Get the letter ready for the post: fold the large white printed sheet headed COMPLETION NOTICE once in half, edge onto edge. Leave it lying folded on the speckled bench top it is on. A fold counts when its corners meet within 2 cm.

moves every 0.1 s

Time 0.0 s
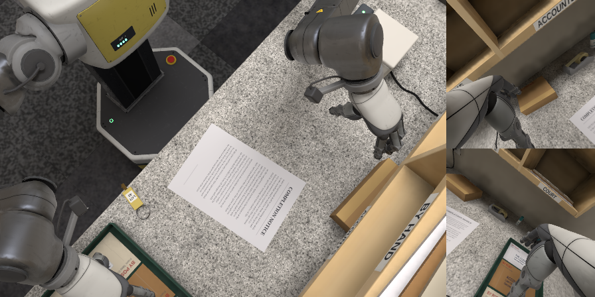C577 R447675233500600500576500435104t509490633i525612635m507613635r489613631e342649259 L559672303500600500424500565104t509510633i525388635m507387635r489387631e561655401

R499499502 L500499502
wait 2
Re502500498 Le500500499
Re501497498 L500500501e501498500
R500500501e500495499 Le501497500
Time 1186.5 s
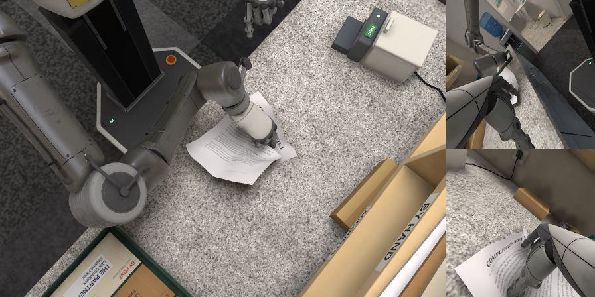C577 R515730318501600499578499437061t510498635i516603637m507547576r489544568e444651268 L518702386519596482561503579073t509510633i517388634m506453580r489457572e550604479

Rt499499500m500500497
Ri500501500m500500499r500501499
Rm500500501
Rt500499499m500500502r500500501
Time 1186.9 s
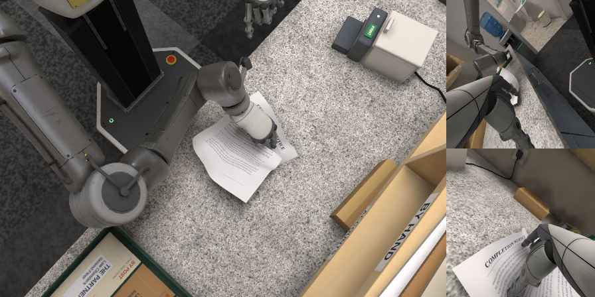C577 R515730318501600499578499437063t510497635i516605636m507547575r489545566e444651268 L518702386519596482561503579073t509510633i517388634m506453580r489457572e550604479

Ri500501499m500500502r500499502
Rm500500502
Rt500499500r500500502
Ri500499500m500500502
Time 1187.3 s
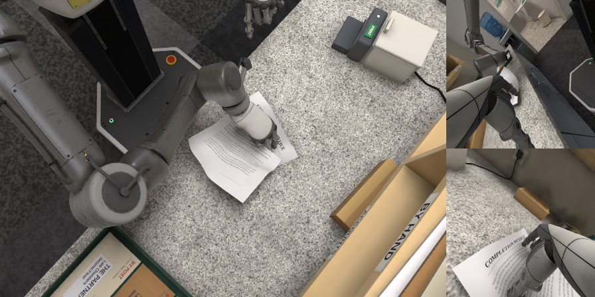C577 R515730318501600499578499437065t509495634i516606635m507547577r489544569e444651268 L518702386519597482561503579073t509510633i517388634m506453580r489457572e550604479

hold
Rt500501500
hold
Rr500500501
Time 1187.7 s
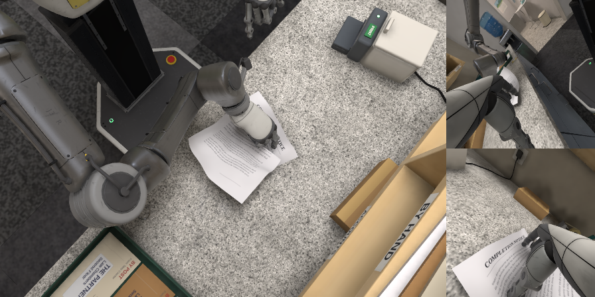C577 R515730318501600499578499437065t510495634i516606635m507547578r489544569e444651268 L518702386519596482561503579073t509510633i517388634m506453580r489457572e550604479

hold
hold
hold
hold
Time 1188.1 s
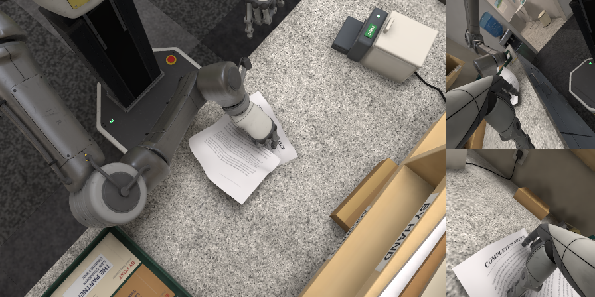C577 R515730318501600499578499437065t510495634i516606635m507547578r489544570e444651268 L518702386519596482561503579073t509510633i517388634m506453580r489457572e550604479

hold
R496496502497500495500i500499500
R494492503493500489500t500499500i500501500m500500501
R494491504491500486500t499497500i500504500r500499501e499509505
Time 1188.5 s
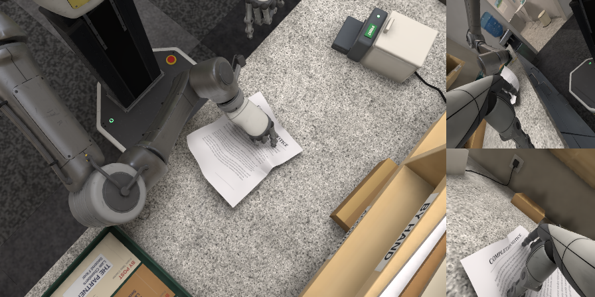C577 R515728319510599493577487438066t509495634i516607635m507547579r489544570e443653268 L518702386519597482561503579073t509510633i517388634m506453580r489457572e550604479

R494492503491500487500t499496499i500505499m500500502
R496494502494500492500r500500501
R498498501
Ri500501500
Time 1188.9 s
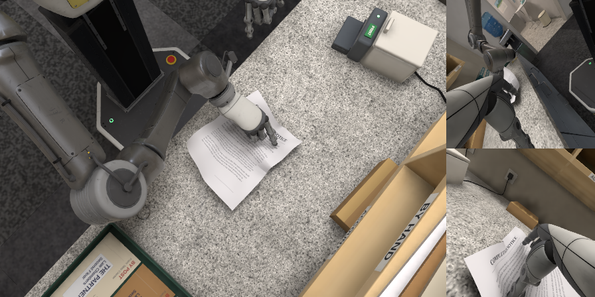C577 R514727319520597486575476439071t509492633i516611635m507547580r489543571e443655270 L518702386519596482561503579073t509510633i517388634m506453580r489457572e550604479

hold
hold
Rt500499500
hold
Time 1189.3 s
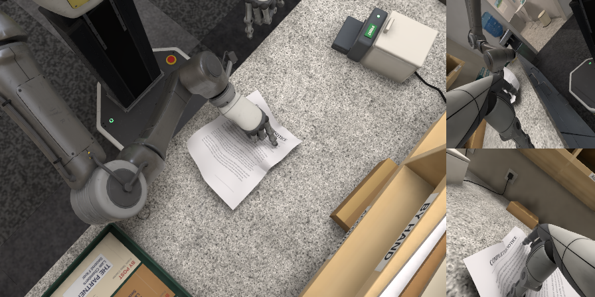C577 R514727319520597486575476439072t509491633i516611635m507547580r489544571e443655270 L518702386519596482561503579073t509510633i517388634m506453580r489457572e550604479

hold
hold
hold
hold
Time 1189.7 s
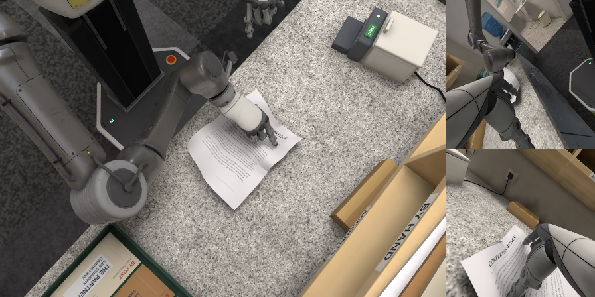C577 R514727319520597486575476439072t509491633i516611635m507547580r489544571e443655270 L518702386519597482561503579073t509510633i517388634m506453580r489457572e550604479

hold
hold
hold
R498499499505498495500 L508498484502495505500t500498500i499504501
R497498498510496491500 L517497468504489510500i500506502
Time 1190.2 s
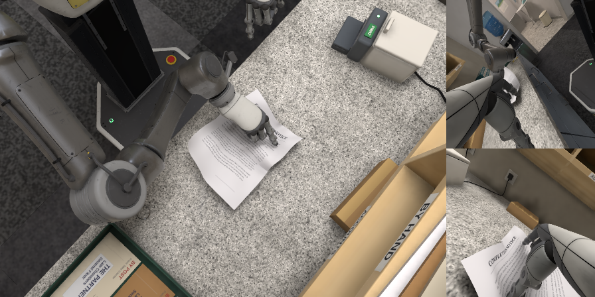C577 R514726319522597488575475439072t509491633i516611635m507547580r489544571e441655269 L519702384517597483559504581072t509509633i516389634m506453580r489457572e552604477

R496499495513496489500e473500483 L521496460505486512500t501497500i500503501
R496499495513496488500e472500484 L520496460505486512500
R495499497513495488500e471502486 L519496463504486511500i500499500
R495498499513495489500e470503488 L517496466504486511500
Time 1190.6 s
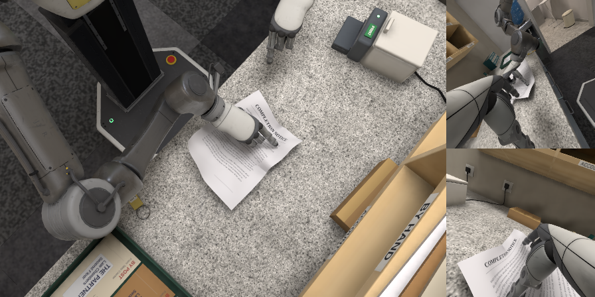C577 R514726318537592508575475439072t509491633i516611635m507547580r489544571e430656262 L528701368501600493540506591068t509506633i516391635m506453580r489457572e559602462

R496498499513495489500e470505490 L515497468504486511500
R496499498513496489500e471506492 L514498469504486511500
R497500497508497493500 L511499470504486512500
R498500498503499497500 L509499472505486511500
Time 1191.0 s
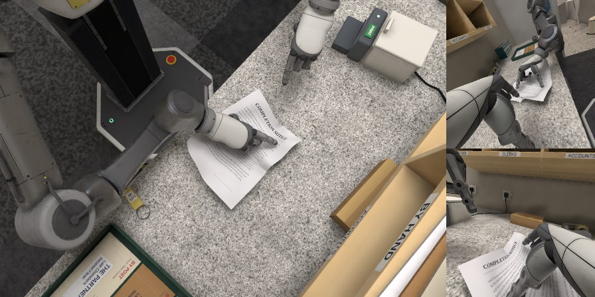C577 R513726319548585523575474439072t509491633i516611635m507547580r489544571e420658259 L533701356487599497522506597067t509506633i516391635m506453580r489457572e563601449

R499500500 L507499475505486511500
L505499478504486511500t501497501
L501499481502486511500t501495500i500503500
L498500483501485510500t501495500
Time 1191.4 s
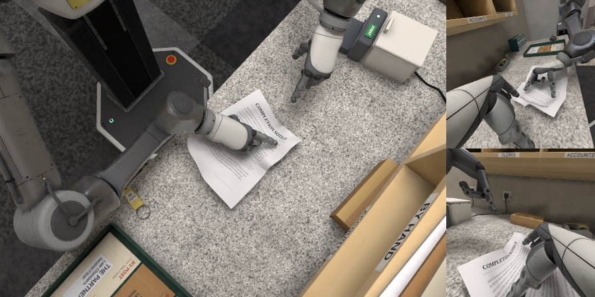C577 R513726318549584525575474439072t509491633i516611635m507547580r489544571e419658259 L535701345467595499499501600064t510503634i516393636m506453580r489457572e564602440

L496502484500484508500i500504500
R499499500 L495504485498483507500t500496501r500500499
L495506486497483507500t500500501i500502500r500500499
L495507487496482507500t500501500r500499500
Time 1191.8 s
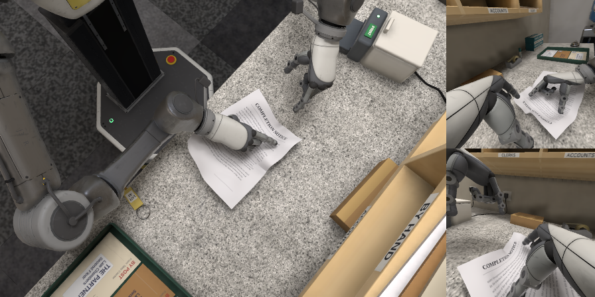C577 R513726318549584525575474439072t509491633i516611635m507547580r489544571e419658259 L533702338458590489475500597058t510499634i516397636m506453580r489457571e564618445

L494509487496482507500r500500501
L493511487497483507500
L492511487497483507500
L491512488497482507500
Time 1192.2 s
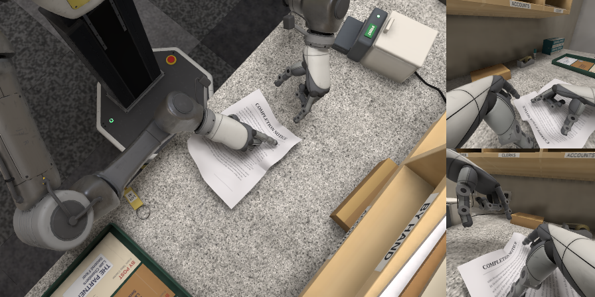C577 R513726318549584525575474439072t509491633i516611635m507547580r489544571e419658259 L531706331452584475452499588059t510501634i516397636m506453580r489457572e559639450

L490513489497482507500
L490512490497483506500
L493508494498489503500
L496503498499496501500
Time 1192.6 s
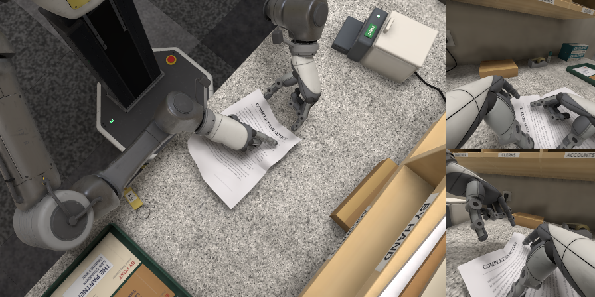C577 R513726318549584525575474439072t509491633i516611635m507547580r489544571e419658259 L528711327452579461434497575059t510501634i516397636m506453580r489457572e552657451

hold
hold
L497500503504506500500t500499500
L495501506509511501500e522461482
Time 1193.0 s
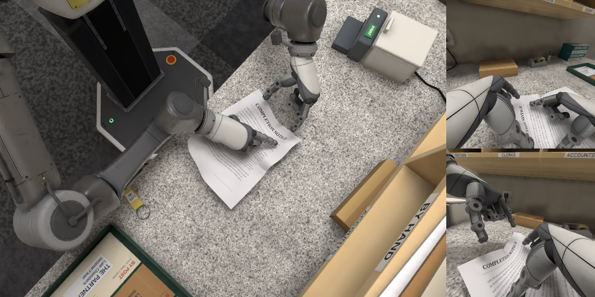C577 R513726318549584525575474439072t509491633i516611635m507547580r489544571e419658259 L527711327451579464436495577059t510500634i516397636m506453580r489457572e553655450

L495501507511513502500t500496500i500503500m501500498r500500498
L496502507511514502500t500499500i500501500m501500500r500500499
L496503507512514502500t500498500i500501500
L496503506512514502500t500501500m500500501r500500501
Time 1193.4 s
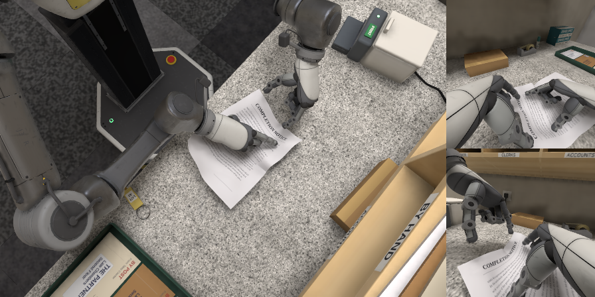C577 R513726318549584525575474439072t509491633i516611635m507547580r489544571e419658259 L525713331444582487452481586056t511498634i516399636m507453580r489457571e561637441

L496504504512514501500
L497504503512514501500
L498504502512513501500
L499505500510512501500e500464452
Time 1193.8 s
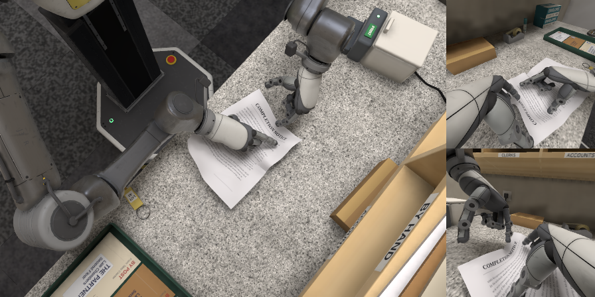C577 R513726318549584525575474439072t509491633i516611635m507547580r489544571e419658259 L524715333441580511470465589056t511499634i516399636m507453580r489457571e565620424

L500506500506507501500e498479465
L500506501503503500500e498495482
L499508502
L499509502
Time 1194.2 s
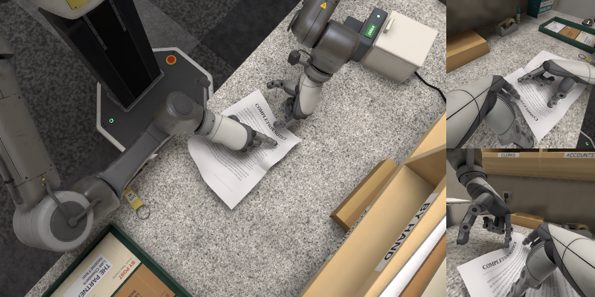C577 R513726318549584525575474439072t509491633i516611635m507547580r489544571e419658259 L525719333441579520476460588056t511499634i516399636m507453580r489457571e565615415

L499510501
L499511501
L499512501501500500500
L499511501
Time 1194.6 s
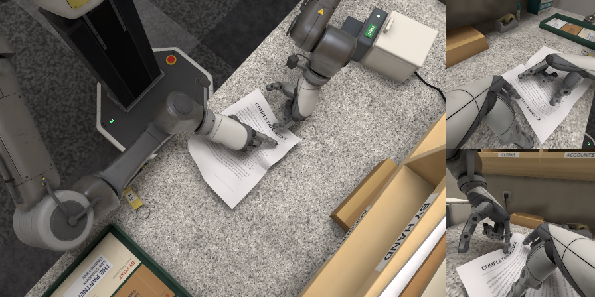C577 R513726318549584525575474439072t509491633i516611635m507547580r489544571e419658259 L525724334441578520476459588056t511499634i516399636m507453580r489457571e564619414

L499506500
R499499501500501499500 L499502500
R495497500498505496500
R492496499496510494500t500501500i500499500
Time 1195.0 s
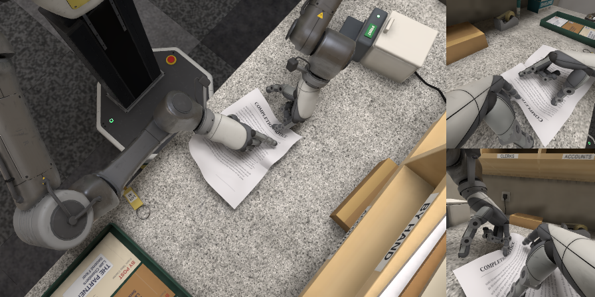C577 R513725318551583522573472437072t509491633i516611635m507547580r489544571e418659259 L525725333441578520476459588056t511499634i517400636m507453580r489457571e564620414

R491498498499514496500
R493500496503515500500e498516509 Li499498499
R495503495506513503500t500499500i500501500e501509506
R498504496508511505500
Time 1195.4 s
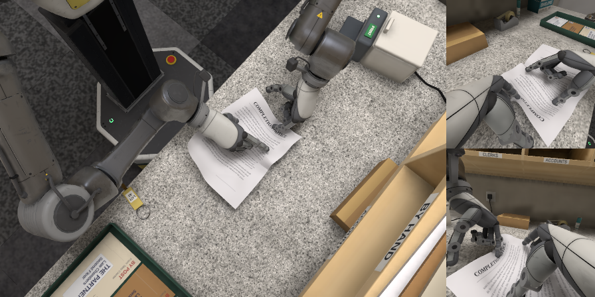C577 R510725316556582514559473424071t509491633i516611635m507547580r489544571e416666263 L525725333441578520476459588056t511499634i517400635m507453580r489457571e564620414

R500505497510507507500
R501506497512502509500 Li499498500
R501508496514500509500e500487491
R502508496513500508500
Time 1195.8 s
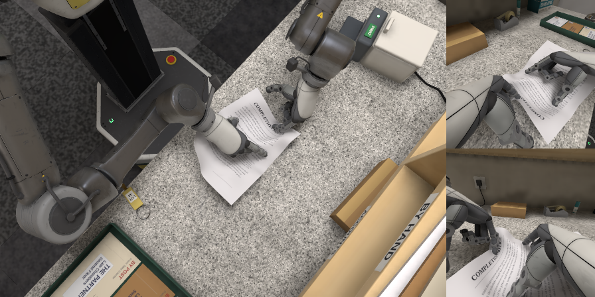C577 R510729315547585526556494417072t509491633i516611635m507547580r489544571e416664262 L525725333441578520476459588056t511499634i516400635m507453580r489457571e564620414

R501505498508500506500
Li499497500
hold
hold
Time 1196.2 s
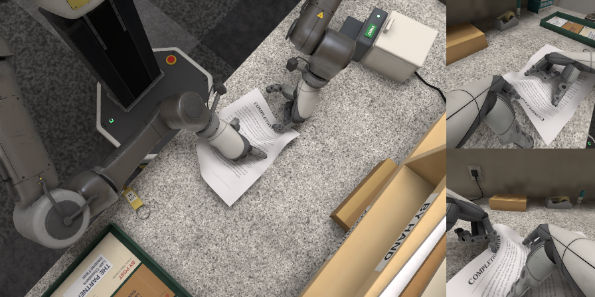C577 R511730315542585532556503417072t509491633i516611635m507547580r489544571e416662260 L525725333441578520476460588056t511499634i516400636m507453580r489457571e564620414

hold
Li498497499
Rt500501500
Li498496499
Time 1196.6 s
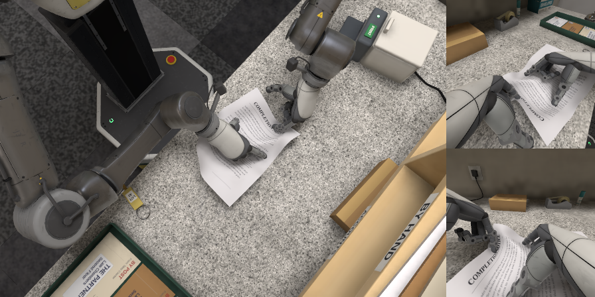C577 R511730315542585532556503417072t509491633i516611635m507547580r489544571e416662260 L525725333441578520476460588056t511499634i516400636m507453580r489457571e564620414

Li499496499
hold
hold
L499500501i499496499
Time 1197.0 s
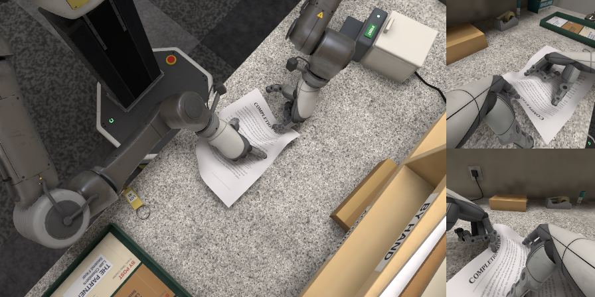C577 R511730315542585531556503417072t509491633i516611635m507547580r489544571e416662260 L525725333441578520476460588056t511499634i516400635m507453580r489457571e564620414

hold
hold
hold
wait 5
L499490501
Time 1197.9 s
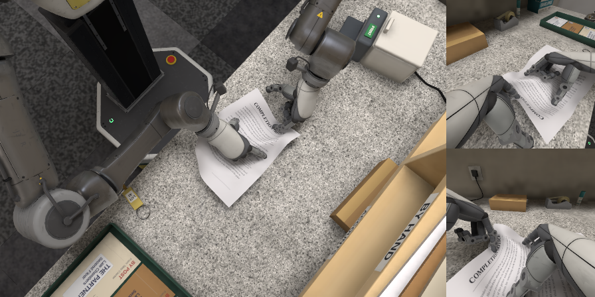C577 R511730315542585531556503417071t509491633i516611635m507547580r489544571e416662260 L525725333441578520476459588056t511499634i516399635m507453580r489457571e564620414

Rt500501500 L500481502
Rt500502500 L500478502499500499500i500501500
Rt500503500 L501481503499499499500t500502500i501501501e501487503
Rt500503500 L502486504497497500500
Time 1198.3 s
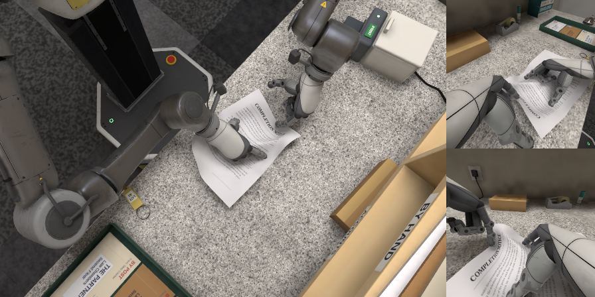C577 R511730315542585531556503417070t509493633i516611635m507547580r489544571e416662260 L526718334442579519475460588058t510499634i515397635m507453580r489457571e565615417

L505491506495493500500
Rt500498500 L508496510493489500500
Rt499497500 L512497513491486500500
Rt499497500 L513498514490484500500
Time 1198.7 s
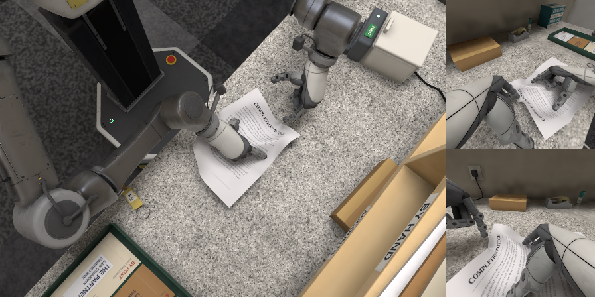C577 R511730315542585532556503417070t509493633i516611635m507547580r489544571e416662261 L529715336441581503463469587059t510501634i516397636m507453580r489457571e565620432

L513499512490484500500t500502500i500498500
Rt500499499 L510501507489486500500t499506500i500494500
Rt500499499 L507505502489488500500t499507500i500493499
L506512499488489499500
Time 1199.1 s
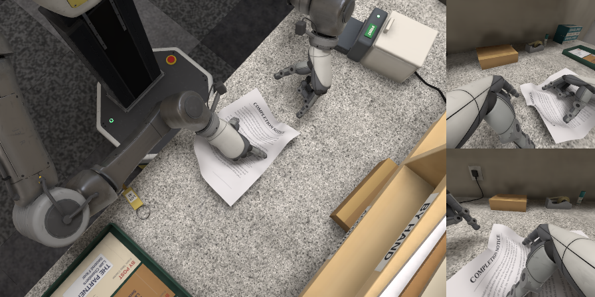C577 R511730315542585531556503417072t509491633i516611635m507547580r489544571e416662261 L534715339443580480445481582068t509507634i516391635m507453580r489457571e560635450

Rt500500501 L505519497488491499500
L505526497488491500500
L505527497489492500500
L503519499493494500500
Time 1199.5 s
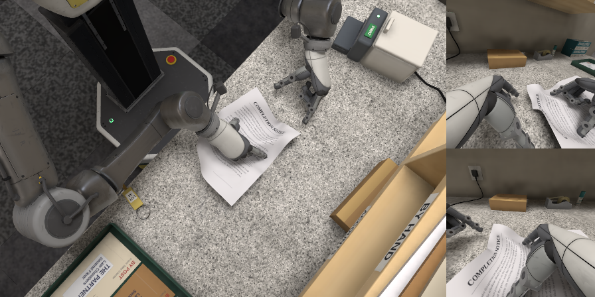C577 R511730315542585531556503417072t509491633i516611635m507547580r489544571e416662261 L538724337447575461436494576071t509508634i516389635m507453580r489457571e549657459

L500508499
hold
L498500499499500499500
L499499500
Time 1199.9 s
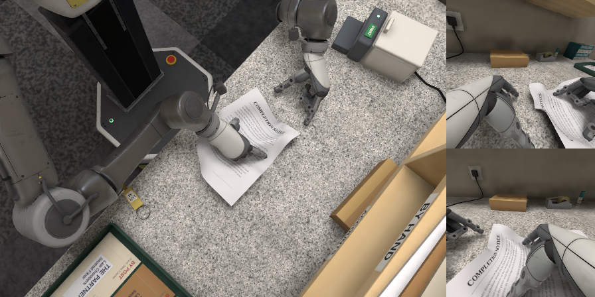C577 R511730315542585532556503417072t509491633i516611635m507547580r489544571e416662261 L538727336448574458434497575071t509508634i516389635m507453580r489457571e546661460

L499499501500500500500
hold
hold
hold
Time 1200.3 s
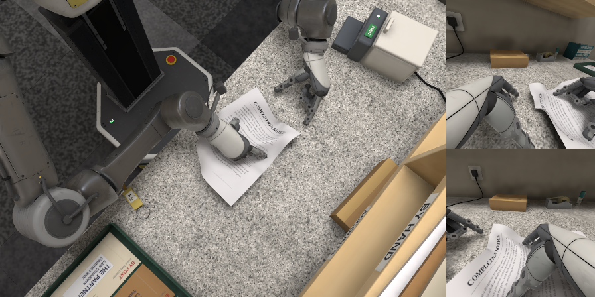C577 R511730315542585531556503417072t509491633i516611635m507547580r489544571e416662261 L538727336448574458434497575071t509508634i516389635m507453580r489457571e546661461

hold
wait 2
L495482503504505498500t500498500i500505501
L492467506509510497500t501495500i500508501
L490468507512513497500t501492500e539430475
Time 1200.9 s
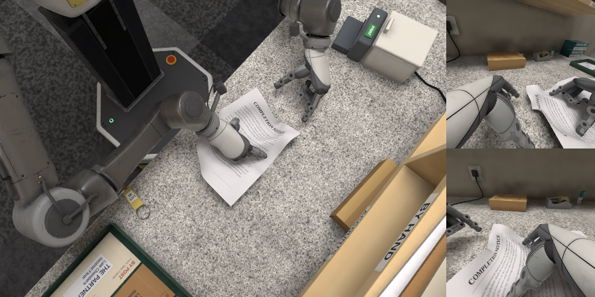C577 R511730315542585531556503417072t509491633i516611635m507547580r489544571e416662261 L536720338447578465439494579065t509505634i516395636m507453580r489457571e552651459

L489479505513514498500t501496500i500504500e533435467
L486488500513514500500t501496500i500504500e526443456
L481493494514515501500t500499500i500501500e521447445
Rt500501500 L478496489514515502500t500496500i500502500m500500498r500500498e516449434
